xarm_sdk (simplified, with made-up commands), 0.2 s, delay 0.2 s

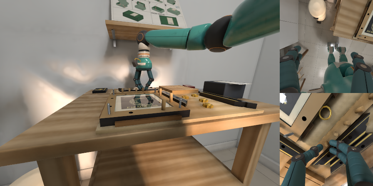R 633 -237 845, -1 0 -100, 82 57 -1, 15, tips 0 -17 145, 12 16 147, -12 15 146. L 359 192 1070, 0 0 -100, 0 -100 0, 126, tips 0 75 145, 12 -74 147, -12 -74 147. Base. Camera 178 -35 925, 91 -36 -22, -37 -93 0
right.set_servo_cartesian([632.8, -237.3, 844.8, -179.6, -0.3, 125.0])
right.set_gripper_position(104)
right.move_thumb(0.0, -17.0, 145.1)
right.move_index(11.5, 15.9, 146.8)
right.move_middle(-11.5, 15.2, 146.1)
left.set_servo_cartesian([359.3, 192.0, 1069.5, -180.0, 0.0, 0.0])
left.set_gripper_position(850)
left.move_thumb(0.0, 75.1, 145.4)
left.move_index(11.5, -74.0, 146.6)
left.move_middle(-11.5, -74.0, 146.6)
base.move(0.0, 0.0, 0.0)

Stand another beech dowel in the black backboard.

right.set_servo_cartesian([632.6, -237.3, 842.9, -179.8, -0.2, 125.0])
right.set_gripper_position(52)
right.move_thumb(0.0, -13.0, 146.1)
right.move_index(11.5, 10.6, 146.8)
right.move_middle(-11.5, 11.2, 147.1)
left.set_servo_cartesian([359.4, 191.9, 1069.7, -180.0, 0.0, 0.0])
